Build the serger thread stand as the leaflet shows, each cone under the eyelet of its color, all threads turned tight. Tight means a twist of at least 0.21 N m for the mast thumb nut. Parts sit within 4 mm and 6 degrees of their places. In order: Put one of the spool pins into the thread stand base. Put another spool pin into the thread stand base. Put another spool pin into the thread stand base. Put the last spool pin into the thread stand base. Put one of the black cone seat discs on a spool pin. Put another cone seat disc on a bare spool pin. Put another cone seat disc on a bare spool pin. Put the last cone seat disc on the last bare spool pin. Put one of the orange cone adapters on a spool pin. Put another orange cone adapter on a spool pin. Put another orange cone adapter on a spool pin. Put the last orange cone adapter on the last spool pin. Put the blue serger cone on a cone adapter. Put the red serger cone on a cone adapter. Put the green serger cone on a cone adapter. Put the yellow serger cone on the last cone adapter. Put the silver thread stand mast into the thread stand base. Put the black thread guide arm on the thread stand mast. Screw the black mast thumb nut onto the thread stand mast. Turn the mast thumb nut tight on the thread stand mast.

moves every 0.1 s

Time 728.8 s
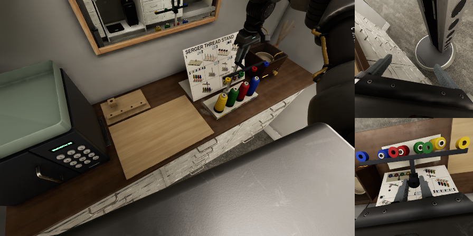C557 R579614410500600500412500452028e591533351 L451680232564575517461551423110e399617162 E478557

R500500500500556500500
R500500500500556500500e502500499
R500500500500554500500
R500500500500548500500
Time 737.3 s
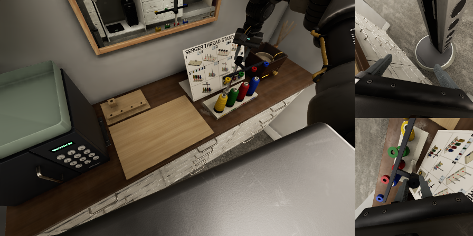C557 R579615410500600500411500546028e592534351 L452680232565575517461551423110e399617162 E478557

R500500500500509500500
hold
hold
hold
R500500500500500500516
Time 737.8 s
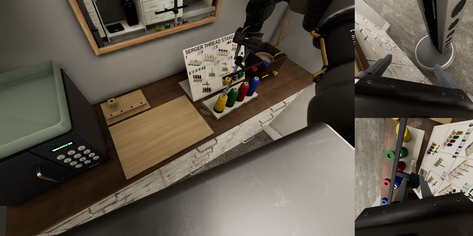C557 R579615410500600500415500553028e592535351 L452680232565575517461551423110e399617162 E478557

hold
hold
hold
hold
hold
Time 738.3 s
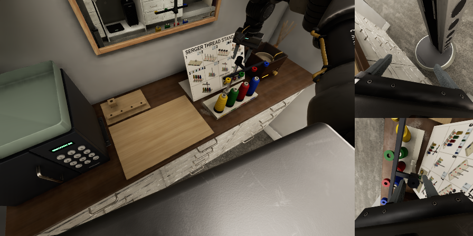C557 R579615410500600500415500553044e592535351 L451680232564575517461551423110e399617162 E478557

R500500500500488500500
R500500500500467500500
R500499500500450500500e498491499
R500499500500443500500
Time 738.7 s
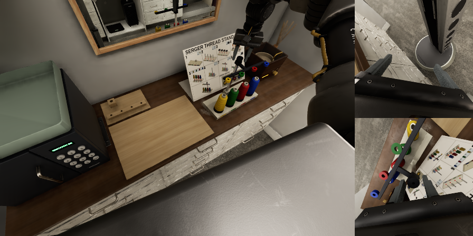C557 R579615410500600500401500516044e591533351 L451680232564575517461551423110e399617162 E478557

R500499499500443500500
R499500500500443500500
R500500500500444500500
R500500500500444500500
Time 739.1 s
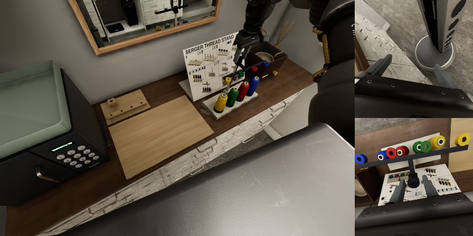C557 R579614410500600500421500439044e591530351 L451680232564575517461551423110e399617162 E478557

R500500500500443500500e500497499
R500500500500442500500e500501500
R500499500500443500500
R500500500500443500500e501499499
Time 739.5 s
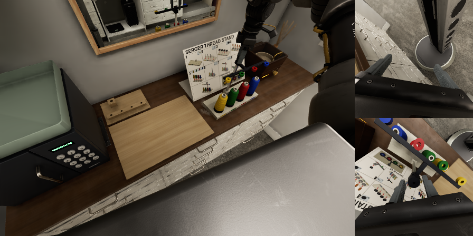C557 R579614410500600500489500401044e590529351 L451680232564575517461551423110e399617162 E478557

R500500500500443500500e502501499
R501500500500443500500
R500500500500444500500e501499499
R500500500500443500500e502501499
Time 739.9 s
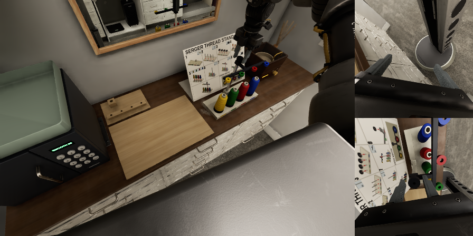C557 R579615410500600500564500423044e590529351 L451680232564575517461551423110e399617162 E478557

R500500500500443500500e501503500
R500500500500443500500
R500500500500443500500e500500500
R500499500500443500500e501502500
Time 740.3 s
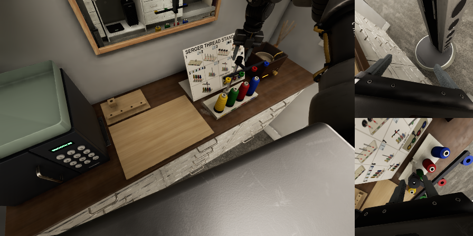C557 R579614410500600500599500483044e590529351 L451680232564575517461551423110e399617162 E478557

R500500500500443500500
R500500500500443500500e501499499
R500499500500447500500e502500499
R500500500500454500500
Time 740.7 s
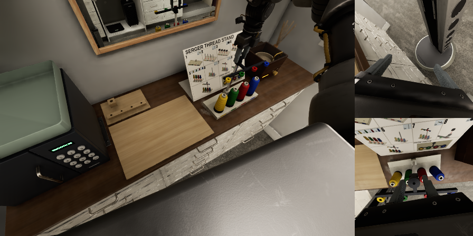C557 R579614410500600500580500560044e591529350 L451680232564575517461551423110e399617162 E478557

R500500500500468500500
R500500500500485500500
R500499500500496500500
hold
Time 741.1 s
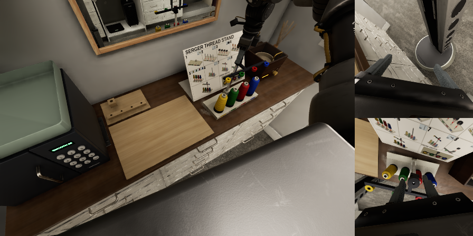C557 R579614410500600500553500585044e590528350 L452680232565575517461551423110e399617162 E478557

R500500500500500500460
R500500500500500500460
R500500500500500500460
R500500500500501500460
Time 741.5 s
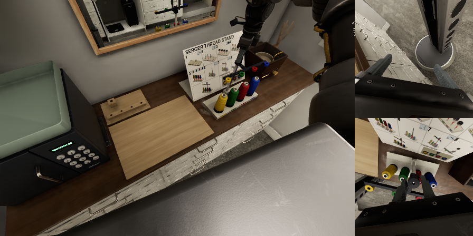C557 R579614410500600500552500585034e590528350 L451680232564575517461551423110e399617162 E478557

R500500500500501500471
hold
R500500500500511500500
R500500500500531500500
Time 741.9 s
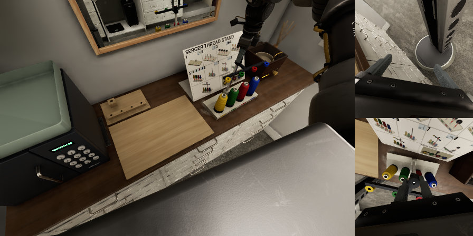C557 R579614410500600500558500582028e590529351 L452680232565575517461551423110e399617162 E478557

R500500500500546500500
R500500499500552500500
R500500499501553500500
R500500499501554500500
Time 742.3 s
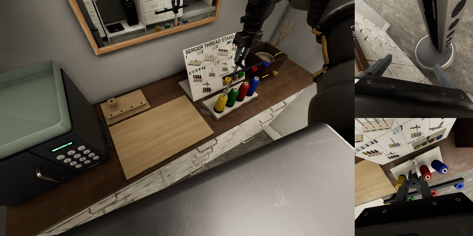C557 R579615410501600500597499526028e591532351 L452680232564575517461551423110e399617162 E478557

R500500500500553500500e501505500
R500500501500553501500e500501500
R500500500500553500500
R499500500500553500500e500500500
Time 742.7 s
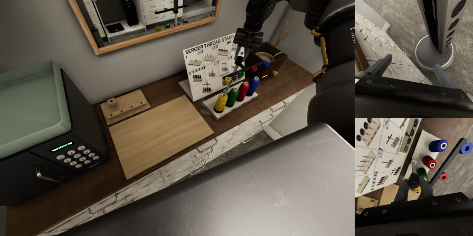C557 R579614410500600500592500462028e591534351 L451680232564575517461551423110e399617162 E478557

R500500500501553500500
R500500500501553500500e502498499
R500500500500554500500
R500500500500553500500e501498499
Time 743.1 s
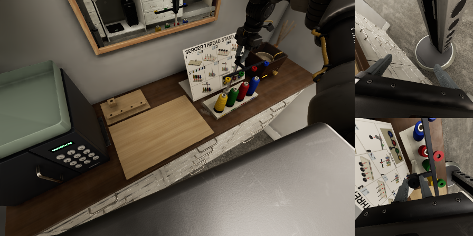C557 R579614410500600500533500405028e591534351 L451680232564575517461551423110e399617162 E478557

R500499500500553500500
R500499500500553500500e500499500
R500499500500549500500e499498500
R500499500500542500500
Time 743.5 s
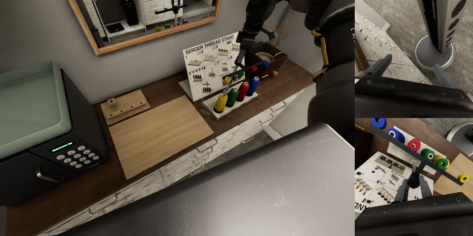C557 R579615410500600500461500408028e592533351 L451680232564575517461551423110e399617162 E478557

R500499500500539499500e499500500
R500499500500540499500e499499500
R500499500500539500500
R500499500500533500500
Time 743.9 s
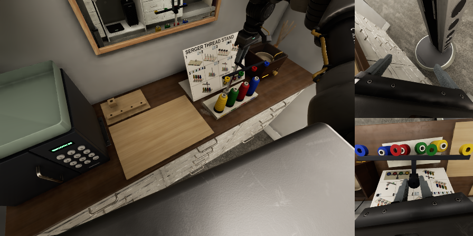C557 R579615410500600500419500441028e592534351 L451680232564575517461551423110e399617162 E478557

R500499500500526500500e500496499
R500499500500519500500
R500499500500513500500
R500499500500508500500
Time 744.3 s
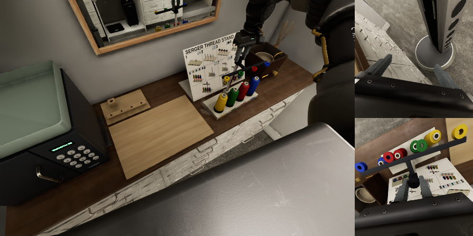C557 R579614410500600500406500466028e592533351 L452680232565575517461551423110e399617162 E478557

R500499500500505500500
hold
hold
hold
hold
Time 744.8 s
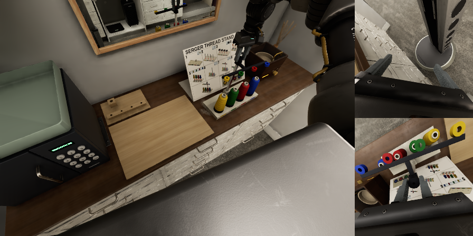C557 R579614410500600500405500469028e592533351 L451680232564575517461551423110e399617162 E478557

R500500500500496500500
R500501499500490500500
R500501499500488500500
R500501500500489500500
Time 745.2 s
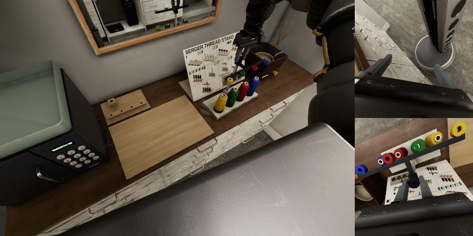C557 R579615410500600500410500457028e592533351 L452680232565575517461551423110e399617162 E478557

R500501500500493500500
hold
hold
R500501500500500500511
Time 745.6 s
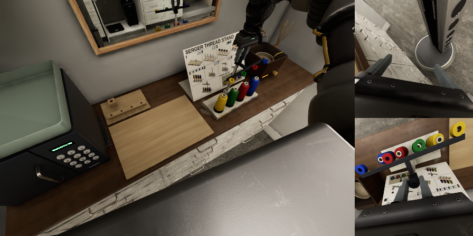C557 R579615410500600500412500453028e592533351 L452680232565575517461551423110e399617162 E478557

hold
hold
hold
hold
hold
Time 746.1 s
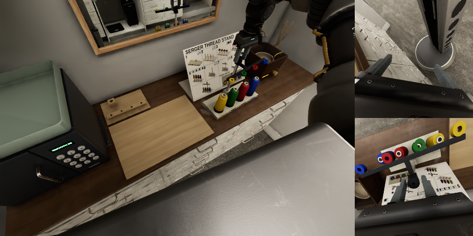C557 R579615410500600500412500453039e592533351 L452680232565575517461551423110e399617162 E478557

R499486498501500500500
R497474495502500500500
R488472485505500499500e523479486
R479480474508500499500e531478481
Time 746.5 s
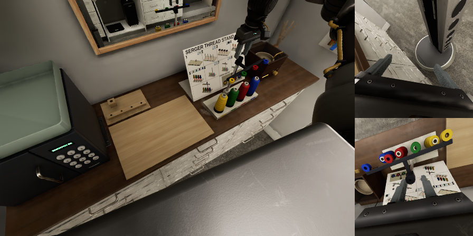C557 R576607406501600505412503453039e597528348 L451680232565575517461551423110e399617162 E478557

R474488466510500499500e533484480
R473494464509500499500e526492484
R472497465509500499500
R472499468508500499500
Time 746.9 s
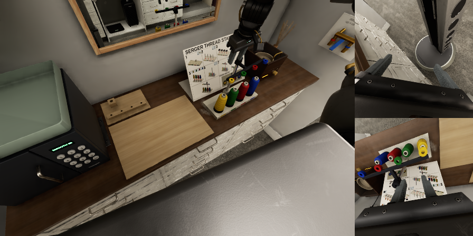C557 R565604392503598519412512454039e607523342 L451680232564575517461551423110e399617162 E478557

R476499471507500500500
R481499477506500500500
R490499486
R496500494
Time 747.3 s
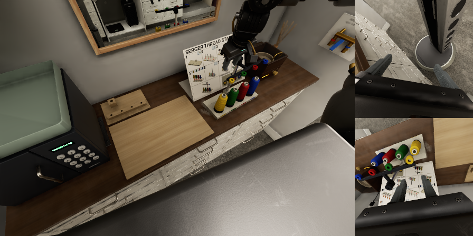C557 R558603384503596526412515455039e609523341 L452680232565575517461551423110e399617162 E478557

hold
hold
R500500501
hold
